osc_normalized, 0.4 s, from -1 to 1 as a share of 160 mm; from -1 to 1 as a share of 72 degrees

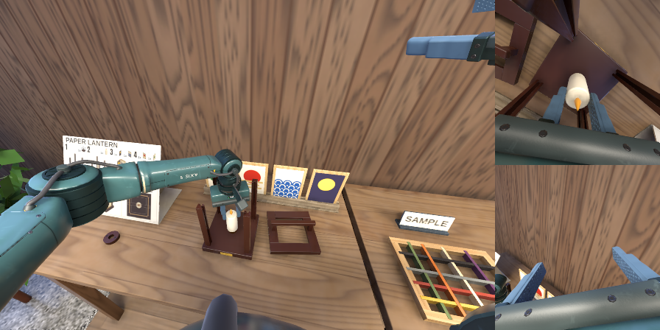R 404 -333 609, 97 24 -7, 25 -88 41, 110. L 503 0 111, 0 1 -100, -13 99 1, 36. Base. Camera 115 -10 607, 79 -9 -60, -11 -99 0

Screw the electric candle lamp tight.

[0.000, 0.000, 0.000, 0.000, 0.000, 0.000, -1.00, 0.000, 0.000, 0.006, 0.000, 0.000, 0.019, 0.50, 0.000, 0.000, 0.000]
